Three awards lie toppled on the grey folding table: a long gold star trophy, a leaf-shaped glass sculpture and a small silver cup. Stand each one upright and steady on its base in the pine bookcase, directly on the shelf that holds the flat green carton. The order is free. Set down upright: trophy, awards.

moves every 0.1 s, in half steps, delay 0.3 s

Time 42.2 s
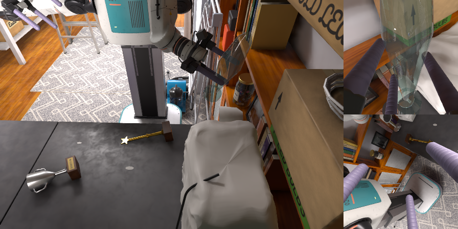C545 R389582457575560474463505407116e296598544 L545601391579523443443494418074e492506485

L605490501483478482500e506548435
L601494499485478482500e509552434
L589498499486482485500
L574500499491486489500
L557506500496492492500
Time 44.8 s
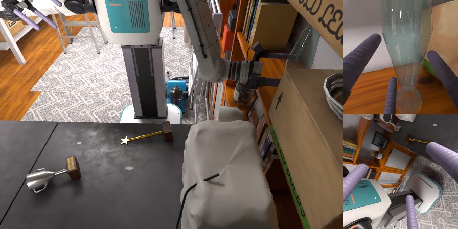C545 R389582457575560474463505407116e296598544 L592601391594491468467483407093e500527458

L424514521508488521500e499464535
L412518518510486528500
L405522515509486530500
L403526515509486530500
L401530514508486532492
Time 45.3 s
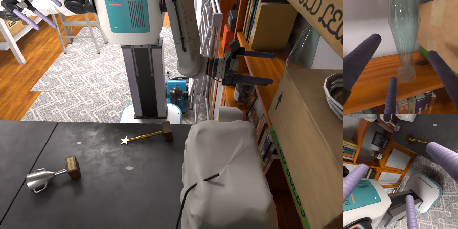C545 R389582457575560474463505407116e296598544 L573603397596500472472484405093e495520465

L401536512508486532500e501496504
L402542510508486532485e499504496
L402548510508486532500
L404552511508486532493
L406558511508488532500
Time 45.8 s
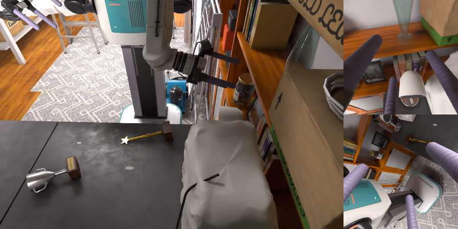C545 R389582457575560474463505407116e296598544 L545610401594530485489487402085e496515471

L408562510507488532493
L410566511507488532500
L414570512507490532492e505536464
L417572511505492529500
L417576511505492529493
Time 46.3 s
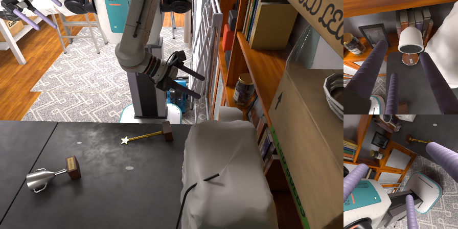C545 R389582457575560473463505407116e296598544 L518624403583556499503493400064e499519465

L418576511505490529500
L422580513505490529493
L424582513505492531500
L428584514505492531500
L432586516507492532500
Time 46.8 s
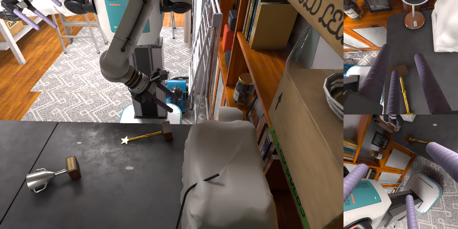C545 R389582457575560473463505407116e296598544 L493644406565575509513501401049e501530455

L442584517507492532500
L460574514503492530500e530550474
L477560512502494526500
L491540508503496518500
L499522504501498511500
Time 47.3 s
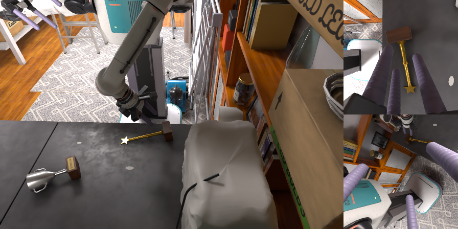C545 R389582457575560473463505407116e296598544 L474666410541589519519512402042e506546445

L501510503
hold
hold
hold
hold
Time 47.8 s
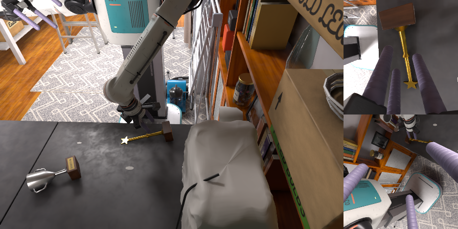C545 R389582457575560473463505407116e296598544 L470676411528594521520516403042e512552442

hold
L502502501
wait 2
L505516504
L510532508
L515546511
L517554514
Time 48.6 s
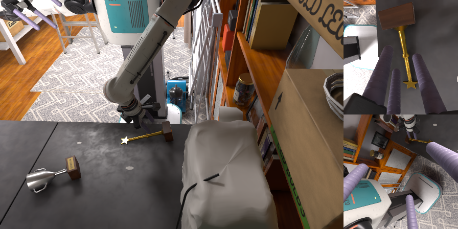C545 R389582457575560474463505407116e296598544 L470676411528594521520516403042e512552442

L517552514499498502500
L513544511
L511536510
L510528509
L508520507
